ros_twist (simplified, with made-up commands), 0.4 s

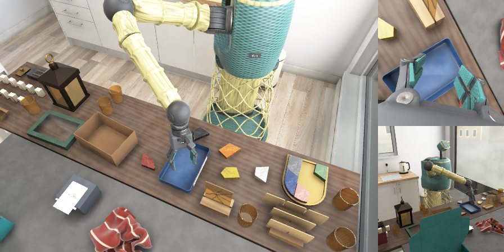R 794 -320 108, 30 6 -95, 37 -92 6, 77. Base. Camera 1312 -231 1002, -62 -7 -78, -8 100 -2

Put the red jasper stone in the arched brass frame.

twist: {linear: {x: -0.043, y: -0.261, z: -0.039}, angular: {x: 0.16, y: 0.06, z: 0.43}}
gripper: {position: 0.077}
cmd_vel: {linear: {x: 0.000, y: 0.000}, angular: {z: 0.000}}
